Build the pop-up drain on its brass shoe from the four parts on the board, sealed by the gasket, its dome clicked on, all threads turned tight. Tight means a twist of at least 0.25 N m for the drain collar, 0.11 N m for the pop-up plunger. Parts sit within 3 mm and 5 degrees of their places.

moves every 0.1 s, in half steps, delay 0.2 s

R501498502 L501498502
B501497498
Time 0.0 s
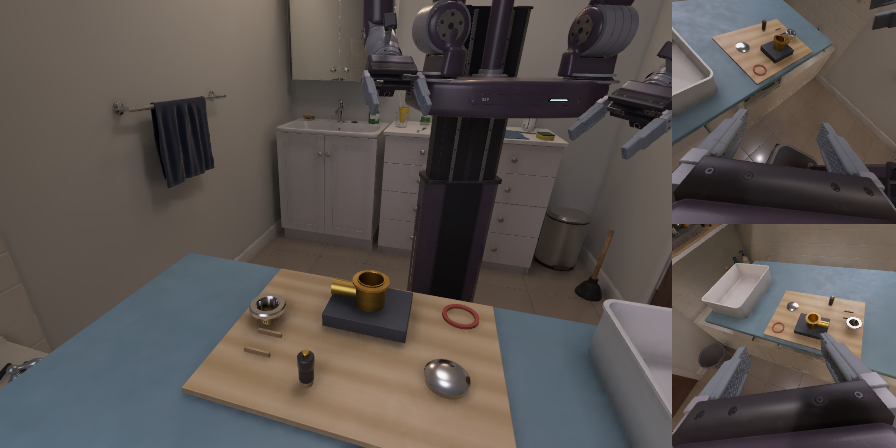C525 R527521425514558420402497481094e524418473 L616533414426564480465487593094e657429439

B504490493
B508479486
B512469480
B515460474
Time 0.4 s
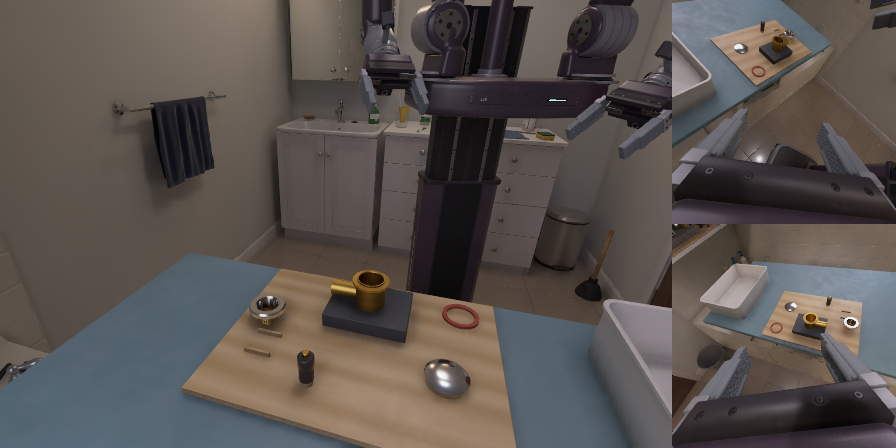C525 R523520425512558419401497484094e519418473 L612533413425563482467487594094e652428436

B518452469
B520446465
R500500500 L500500500 B521441462
B522439460
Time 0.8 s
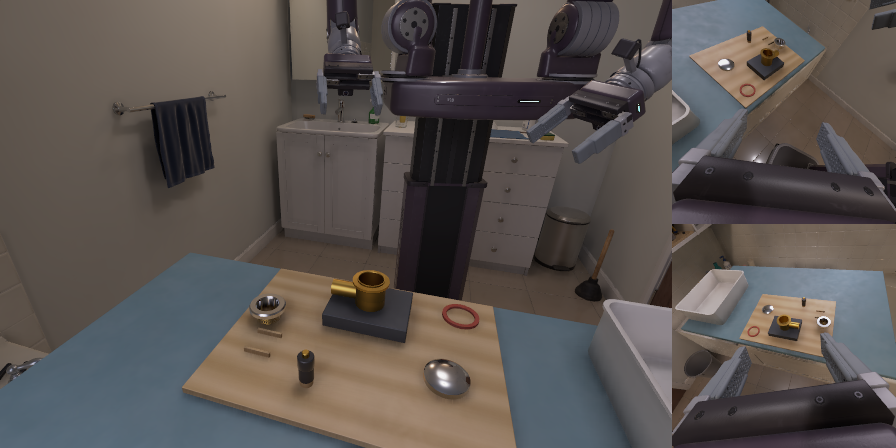C525 R495521424504558419400497493094e497418472 L583533403424564489475487596094e626428423

B522439460
B521439460
B520443463
B519448466
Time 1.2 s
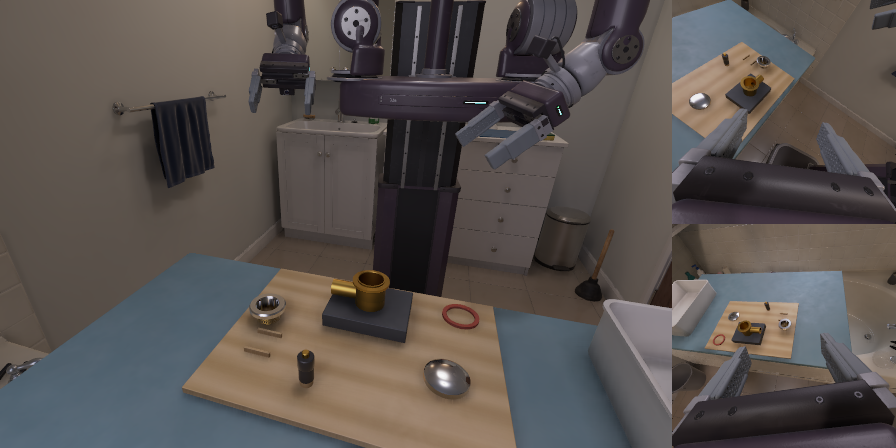C525 R461521427495558419400498505094e469418474 L545533395423564498487487598094e591429410

B517454470
B514462475
B511472481
B508481487
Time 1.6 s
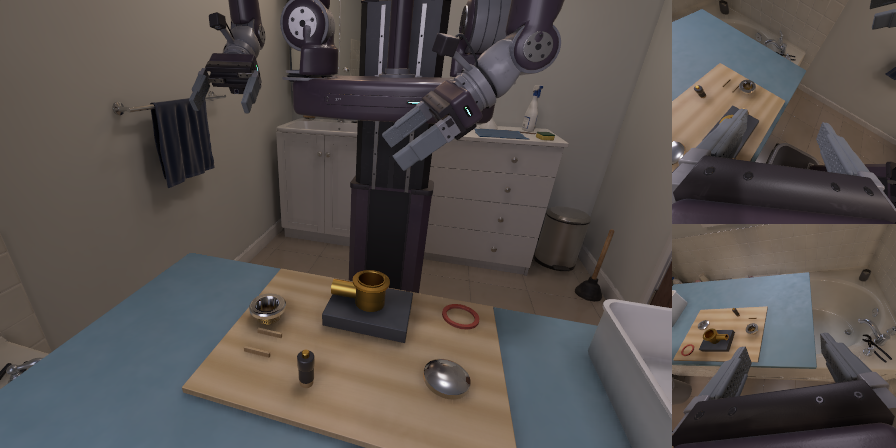C525 R434521432487558420401498514094e447418478 L515533393423564506497487599094e563429403

B504491494
hold
hold
hold
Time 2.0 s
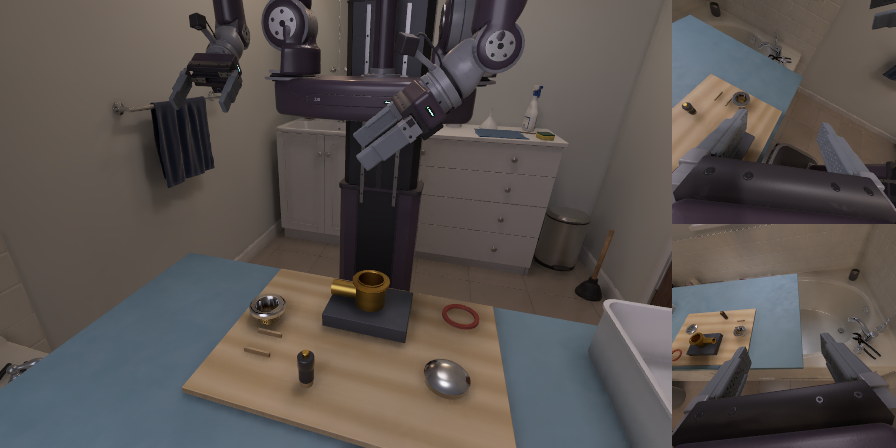C525 R428521434485558420401498517094e442418480 L508533393423564507499487599094e556429402

hold
hold
L507508495500498500500
L521520489499494499486
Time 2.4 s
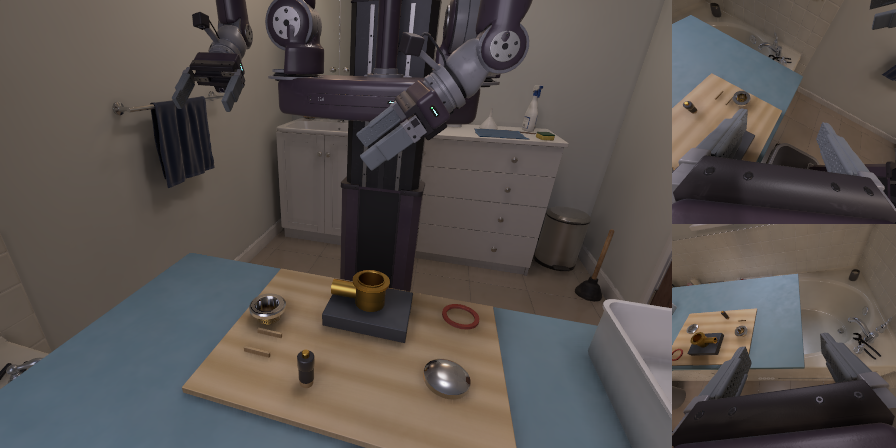C525 R428521434485558420401498517094e442418480 L508533393423564507499487599094e555429402

L539538481497488500500
L554552474496482499500
L565564467494478497500
L571568464494478497500
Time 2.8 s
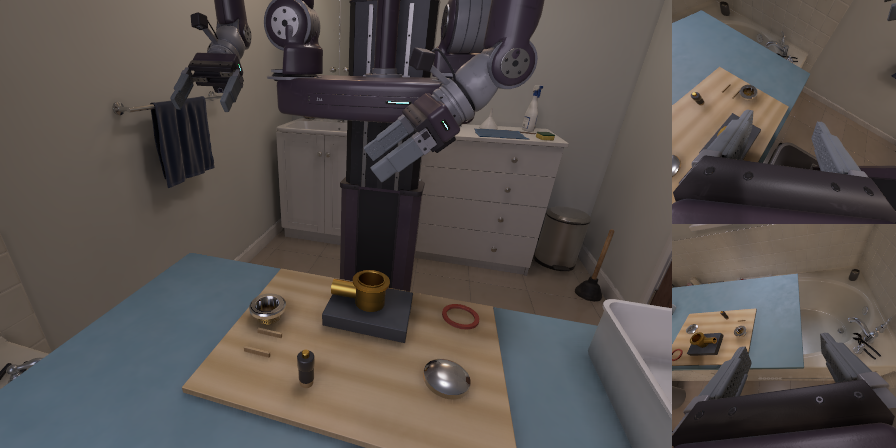C525 R428521434485558420401498516094e442418480 L515541389423564500491489599080e561435397

L573570464494476497500
L573570464494476497500
L575572463494476495500
L575572463494476495500
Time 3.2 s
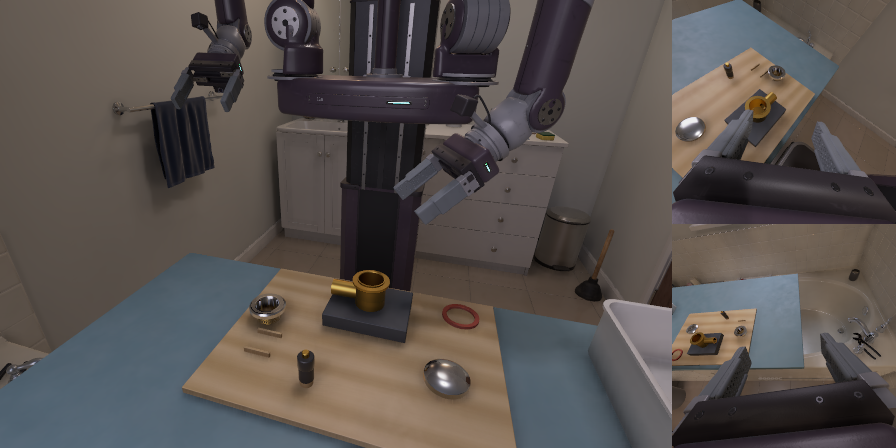C525 R428521434485558420401498516094e442418480 L530556381425564484474493596080e575450391

L573572464494476495500
L569574466494476495500
L557570468496478496500
L544564470497482494500
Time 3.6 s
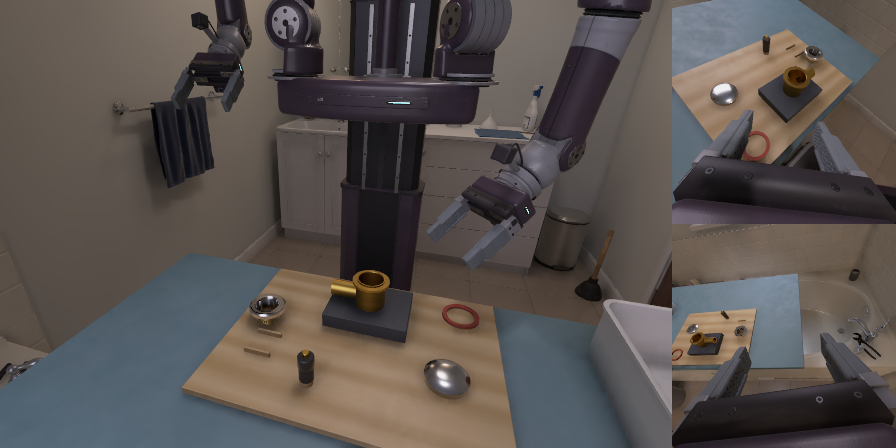C525 R428521434485558420401498516094e442418480 L544570374429565471460497592080e585462389

L525548479498490496500
L508530488
L500514494
hold
